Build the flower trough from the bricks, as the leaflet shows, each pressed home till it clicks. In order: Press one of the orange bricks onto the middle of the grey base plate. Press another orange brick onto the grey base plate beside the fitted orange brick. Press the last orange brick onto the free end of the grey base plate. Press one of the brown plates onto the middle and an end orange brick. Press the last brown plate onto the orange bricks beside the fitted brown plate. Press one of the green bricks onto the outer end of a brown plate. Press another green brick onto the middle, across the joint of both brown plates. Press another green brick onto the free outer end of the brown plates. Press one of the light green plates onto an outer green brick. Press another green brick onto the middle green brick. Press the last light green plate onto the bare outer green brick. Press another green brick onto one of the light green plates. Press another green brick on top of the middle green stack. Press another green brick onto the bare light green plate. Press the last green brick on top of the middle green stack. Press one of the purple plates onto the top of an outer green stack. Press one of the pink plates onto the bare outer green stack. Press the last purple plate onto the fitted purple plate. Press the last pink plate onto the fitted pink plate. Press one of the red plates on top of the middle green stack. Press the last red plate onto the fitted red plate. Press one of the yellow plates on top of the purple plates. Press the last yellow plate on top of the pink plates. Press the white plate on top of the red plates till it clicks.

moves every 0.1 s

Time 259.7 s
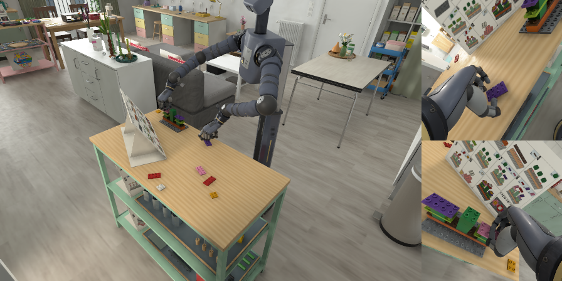C535 R432703627505600492431498428000t518538604i520550604m506544574r490540566l478539560e483643717 L503717565499600500594501534025t516481607i516425607m506456574r490460566l479461559e566632514

R502520503
R502512503
R501504502t499497502i499503503
R500497501t500502499i500499500m500500499r500500499l501500499
R500494501t501507497i501495498m500500497r500500497l501500497
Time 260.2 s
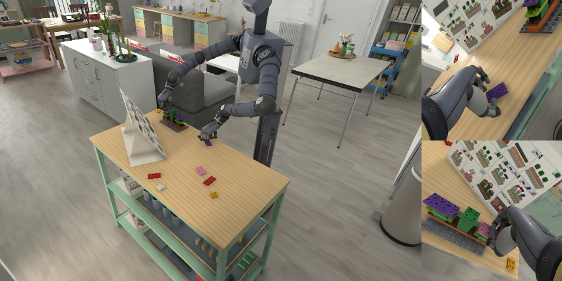C535 R433702627507600494431501427000t518538606i520551606m506544574r490540566l478539560e483642718 L502718565500600500594500534025t516481607i516425607m506456574r490460566l479461559e566632514

R500493501t501510495i502492496
R501495500t501509495i501492496m500500497r500500497l501500497
Rt501509495i502491495m500500497r500500497l501501497
Rt501510495m500500497r500500497
Rm500500497r500500497l500500498
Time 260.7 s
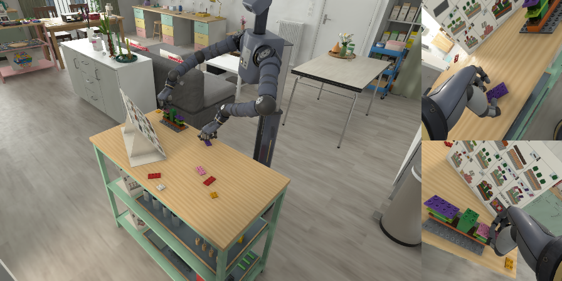C535 R433700627507600495431501427000t518540605i520550607m506544569r490540561l479540555e483642718 L502718565500600500594500534025t516481607i516425607m506456574r490460566l479461559e566632514

Rl500500498
R500497500501500502500t501503499i501499498m500499500r500501500l501500500 L501496500
R500495500502500503500t499491501i498514501m500500502r500501503l500500503 L501494500
R501495496503502503500t499480501i497523501r500499504 L501499500500500499500
R502496492503503503500t499481501i497522501m500500506r500498504 L500506500
